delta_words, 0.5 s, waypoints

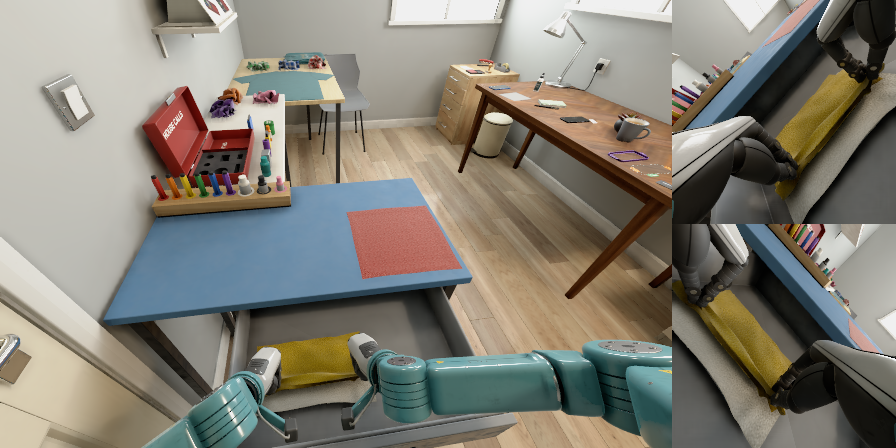R 51 628 233, 1 100 0, -31 0 95, 0, tips 14 39 125, 20 50 125, 3 49 125. L -128 628 206, 0 100 0, -4 0 -100, 0, tips 14 -42 125, 21 -48 125, 5 -51 126. Base. Head -8 42. Camera 1392, 0 67 74, 100 0 0

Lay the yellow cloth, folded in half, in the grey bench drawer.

R right 1 down 2 near 9t504524490i500483492m501493497 L right 1 down 2 near 7 tipaway 0t503478491i498512495m500509495 B500500500 E499500
